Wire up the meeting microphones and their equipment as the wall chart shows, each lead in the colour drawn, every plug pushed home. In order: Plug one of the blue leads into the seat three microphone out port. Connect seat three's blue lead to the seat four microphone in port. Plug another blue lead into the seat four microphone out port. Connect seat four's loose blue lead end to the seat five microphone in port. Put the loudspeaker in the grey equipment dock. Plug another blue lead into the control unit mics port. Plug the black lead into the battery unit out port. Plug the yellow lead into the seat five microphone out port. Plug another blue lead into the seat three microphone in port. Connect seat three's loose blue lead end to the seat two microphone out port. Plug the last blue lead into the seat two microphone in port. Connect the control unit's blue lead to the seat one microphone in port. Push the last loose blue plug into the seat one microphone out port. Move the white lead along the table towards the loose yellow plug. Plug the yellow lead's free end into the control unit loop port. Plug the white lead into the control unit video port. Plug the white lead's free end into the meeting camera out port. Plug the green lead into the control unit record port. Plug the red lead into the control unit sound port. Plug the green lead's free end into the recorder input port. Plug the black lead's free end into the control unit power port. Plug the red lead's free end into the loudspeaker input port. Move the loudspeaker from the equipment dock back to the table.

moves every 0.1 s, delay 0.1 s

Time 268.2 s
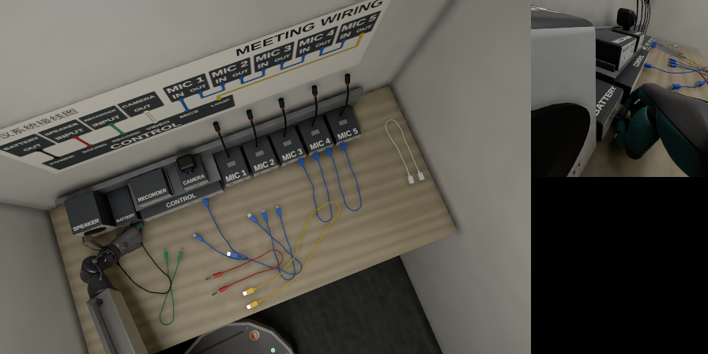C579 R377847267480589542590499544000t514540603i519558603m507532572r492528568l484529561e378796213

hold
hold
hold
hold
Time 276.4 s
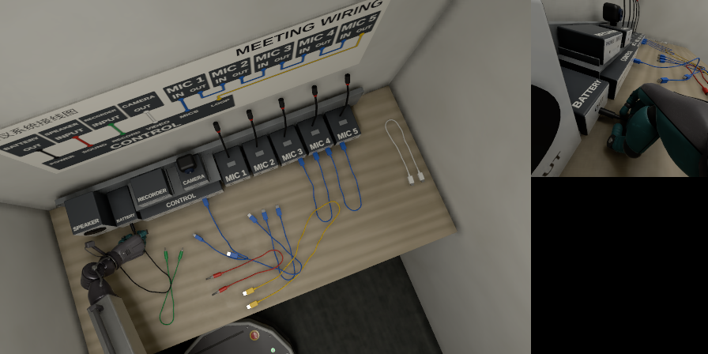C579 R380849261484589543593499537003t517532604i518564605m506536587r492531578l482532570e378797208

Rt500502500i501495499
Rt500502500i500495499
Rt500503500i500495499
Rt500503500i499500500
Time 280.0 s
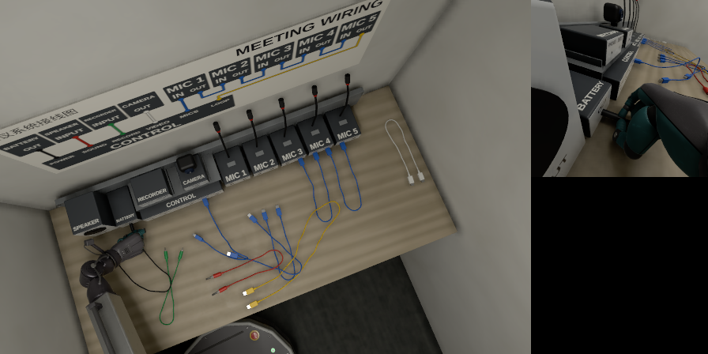C579 R379849262484589543593500536000t515541602i520555602m507532570r492529564l483531556e377797210

R497501511
R496502512
hold
R497502510
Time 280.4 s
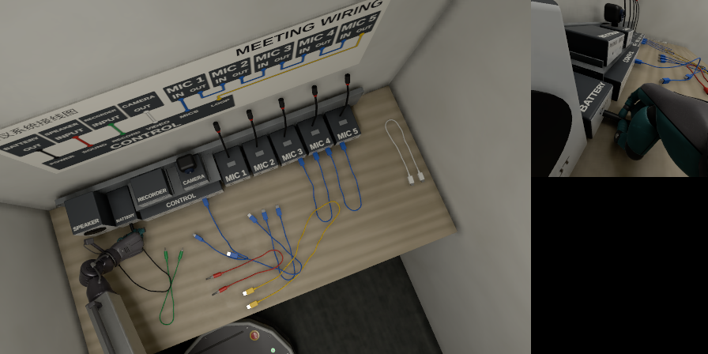C579 R379849263484589544594500535000t512540601i520555602m507532570r492529564l483531556e377798211

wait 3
R496502510
R496502512
R495502513
R500501501500500500500
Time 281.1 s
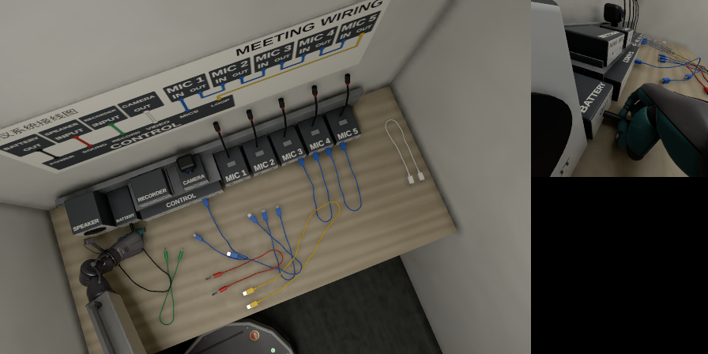C579 R379849263484589544594500535000t512540601i520555602m507532569r492529564l483531556e377798211

R500501501499499500500
R499502503
hold
hold
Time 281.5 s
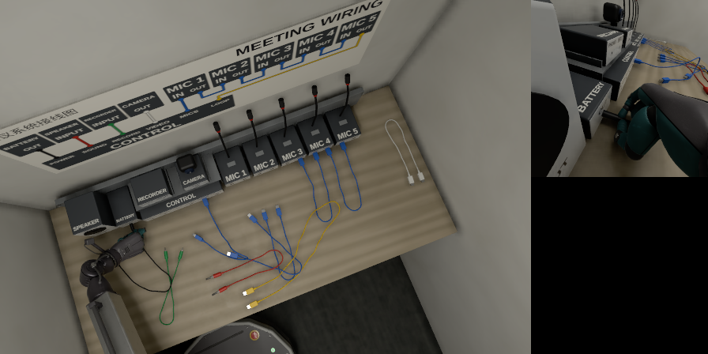C579 R379849263484589543594500535000t513540602i520555602m507532569r492529564l483531556e377797210

hold
R499501502i504483486
R499501501t507515491i503487490m500500503r500500501l500500502
R499501501t505503498i500499498m500501506r500501505l500500507
R499501500t503491502i498510502m500503514r500501507l500501512
Rt503488502i498513503m500502510r499502511l500501511
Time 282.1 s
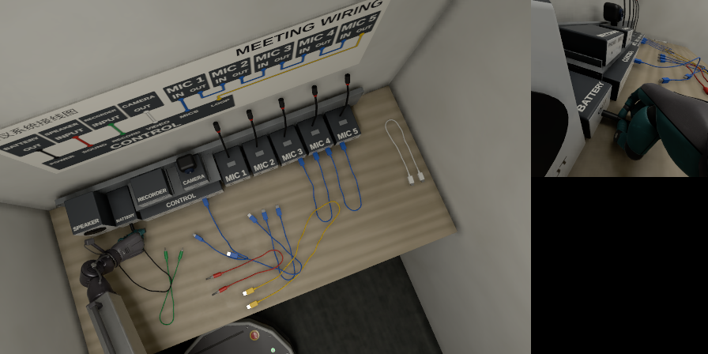C579 R379849262484589543593500536000t514540602i519556602m507532573r492529568l482531560e377797210

R500501501500499500500t503488502i498513503
Rt502493502i499506502m500501503l500500504
Rt501498500i500501500m500501503r500501502l500501502
R500500504l500501502
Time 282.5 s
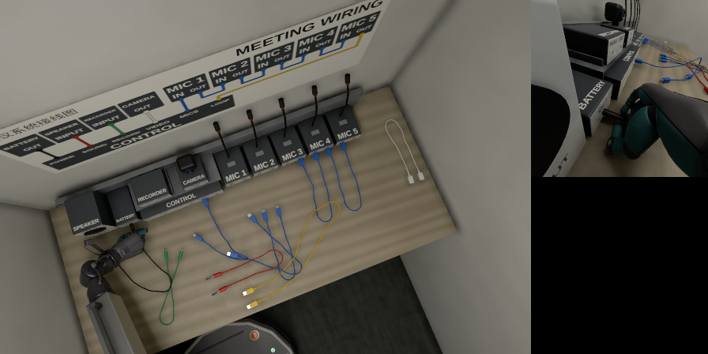C579 R379849262483589543593500537009t518528604i517569606m507534582r491531577l482532569e377797210

R498500507m499501503
R497500509m499501503
R497499508
R498499508m500501502
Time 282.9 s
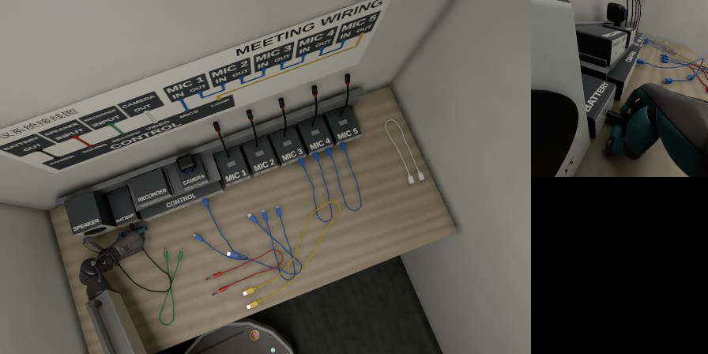C579 R378849265483589543593500537009t518528604i518568605m506535586r491532578l481532570e376797212

R498500507
R498501505m500502502
R499501503
hold
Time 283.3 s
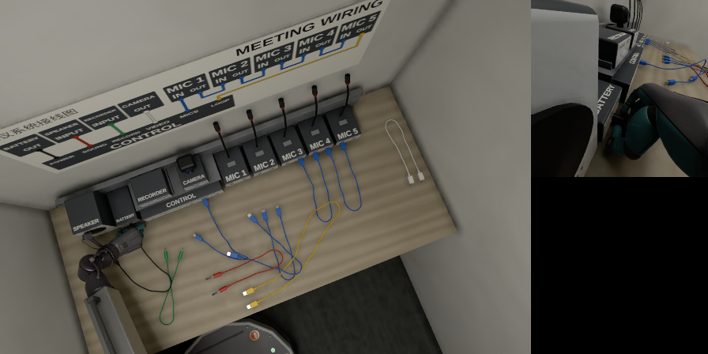C579 R377849267483589543593500537009t518528604i518568605m506536586r491532578l481532570e375797214

R500501502
hold
Rm500501503
Rt500502500i500498500m500501502
R500501502t500505500i501495499m500500501
hold
Ri501495499
Ri500496500
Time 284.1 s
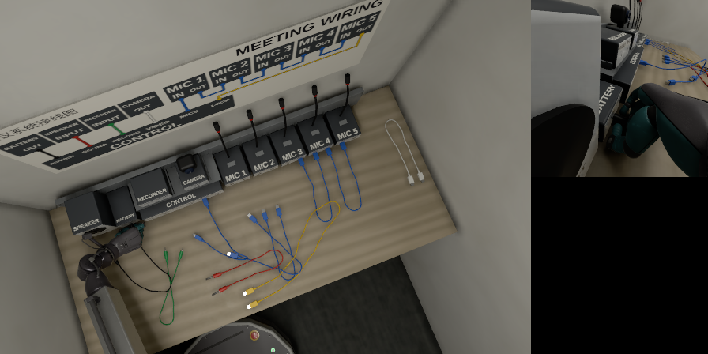C579 R377849267483589543593500536004t518531604i518564605m506536585r491532578l481532570e375797214

Rt500501500i500496500
Rt500502500i500496499
Rt500503500i501495499
Rt500504500i500500499
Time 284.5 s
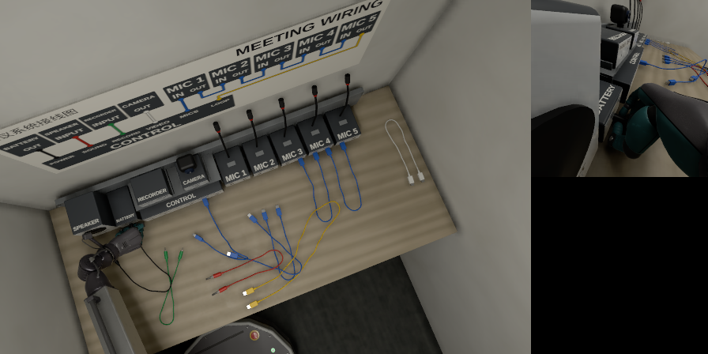C579 R377849267483589543593500536000t518534604i519560604m506536585r491532578l481532570e375797214

Rt500504500
Rt501506496i502492495m500499500r500499498l501500499
Rt502514491i503485490m500498496r500499496l502499496
Rt503519486i505480485
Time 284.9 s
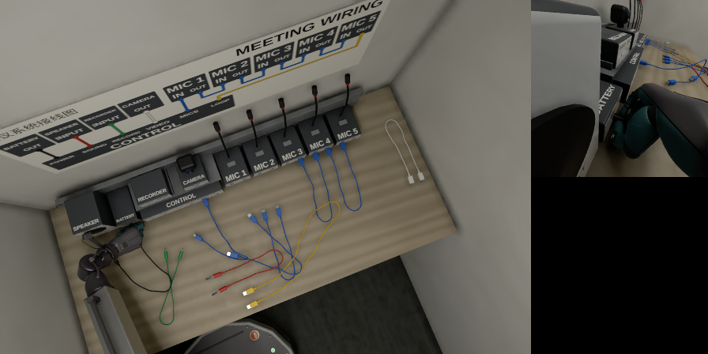C579 R377849267483589543593500537000t518536604i520559603m506536585r491532578l482532570e375797214

Ri503482486m500498496r500499496l502499496
Rt503519487i504481486m500499496r500499496l502499496
Ri504482487m500499496r500499496
Rm500499496r500499496l501499496
Rm500499496r500499496l501499500
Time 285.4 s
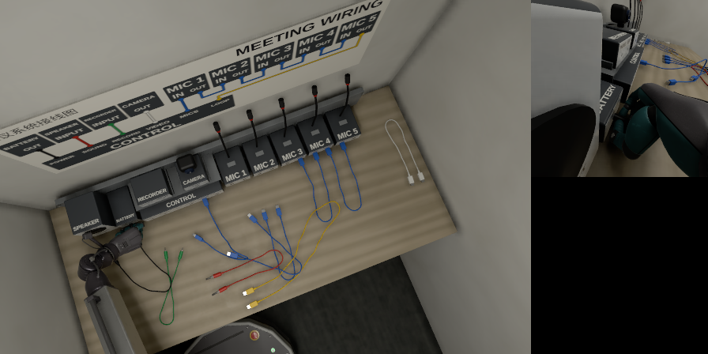C579 R377849267483589543593500536000t518537603i519557603m506533578r492530572l484530563e375797214

hold
hold
hold
Rl501500502
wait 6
R500500500
hold
R500500500
R501500499
hold
R501500499
R501500498
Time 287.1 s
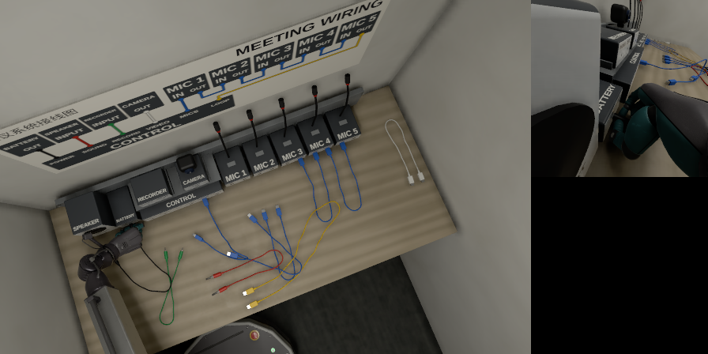C579 R377849267483589543593500537000t519537603i519557603m506533575r492529571l484529563e375797214

hold
R501500500
hold
hold
R500500500
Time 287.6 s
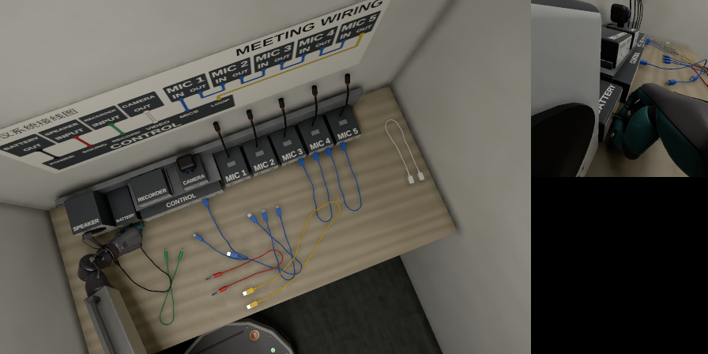C579 R377849267483589543593500537000t519537603i519557603m506533575r492529571l484529563e375797214

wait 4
R501500499
hold
R501500498
hold
R501500498
R501500497
hold
R501500500
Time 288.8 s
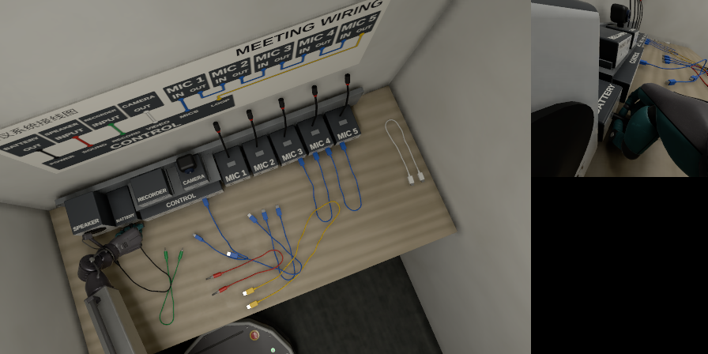C579 R377849267483589543593500537000t519537604i519557603m506533575r492529571l484529563e375797214

hold
hold
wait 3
Rt501514491i502487491r500500498l500500501
Rt501504498i501496498r500500499
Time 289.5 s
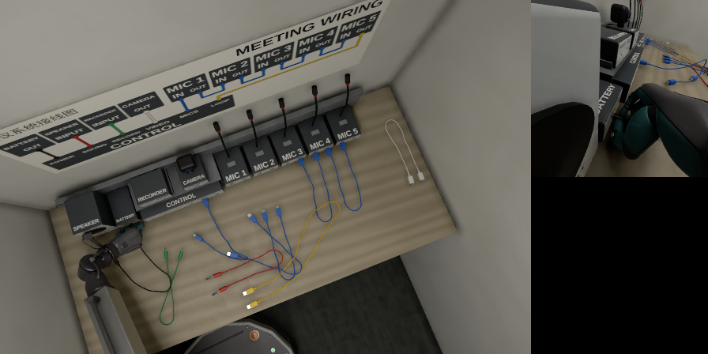C579 R377849267483589543593500537000t519537604i519557603m506533575r492529571l484529563e375797214

Rt500499500i499500500r499500500l501500500
Ri499500500r499500500l501500500
Rt500499500i499500500r500500499
Rt500499500i500500499r500500499
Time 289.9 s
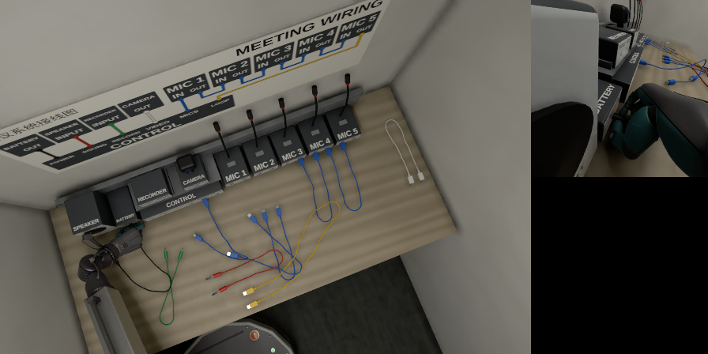C579 R377849267483589543593500537000t519535604i519560604m506532575r492529571l483529562e375797214

Rt500497500i500503500
Rt499492499i499507500m500501503r500501502l500501502
Rt498491500i499509501r500501503l499502505
Rt499495501i499506501m500501503l499502505
Rt499499500i499502501m500501503r500501503
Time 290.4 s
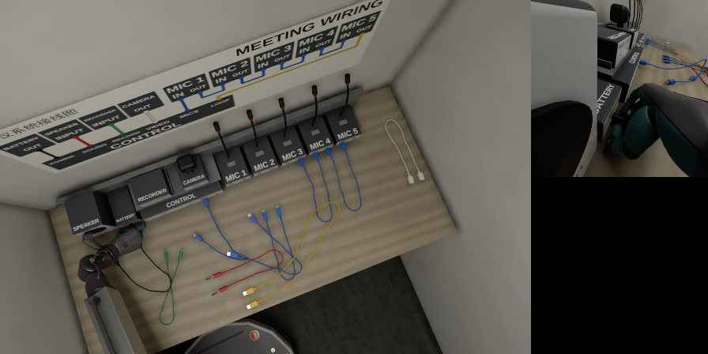C579 R377849266483589543593500537009t518527604i518568605m506533578r492530574l482530566e376797214

Rm500501503r499501503l500501502
Rm500501503l500501502
Rm500501503r500500502l500501502
Rm500501503r500500501l500501502
Rm500501503l500501502
R500498500m500501503l500501502
R501493497m500501503
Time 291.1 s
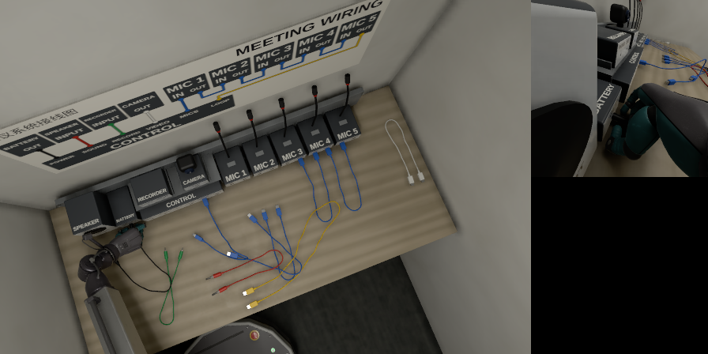C579 R377849266483589543593500537009t518528604i517568605m507535583r491531578l482532569e375797214

R503488494m500501503
R504484492
R504483493
R502490496
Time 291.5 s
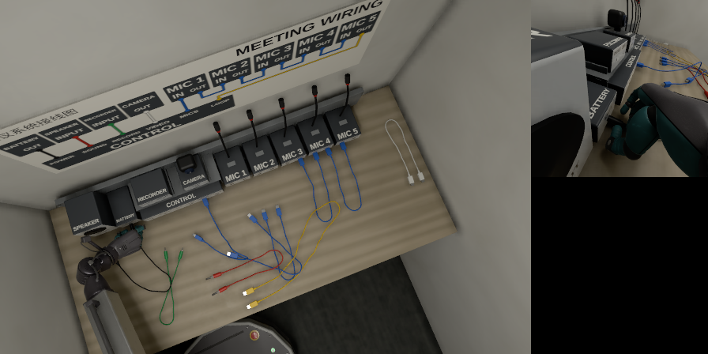C579 R378843264483589543593500537009t518528604i517568605m507536586r491531578l482533570e377792210

R501497499
hold
hold
R504493492
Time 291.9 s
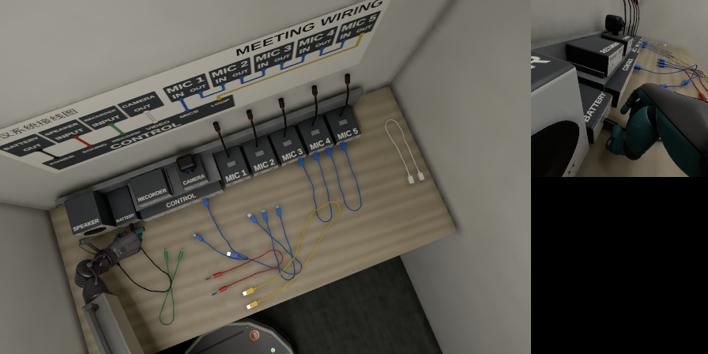C579 R378842263483589543593500537009t518528604i517568605m507536586r491531578l482533570e377791210

R507487483
R509483478
R509483477
R508484479
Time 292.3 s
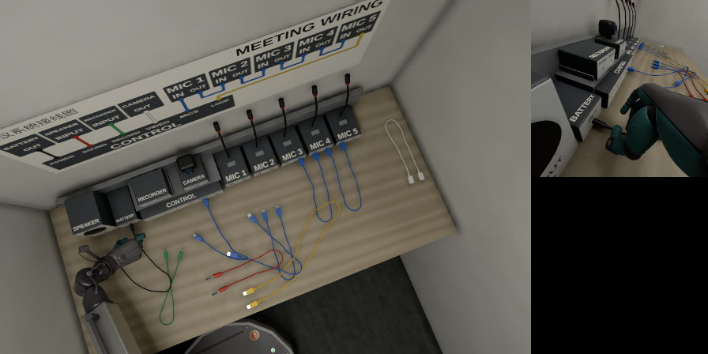C579 R381835255483589543593500537009t518528604i517568605m507536586r491531578l482533570e381785202

R507488483
R504494491
R502498498
hold
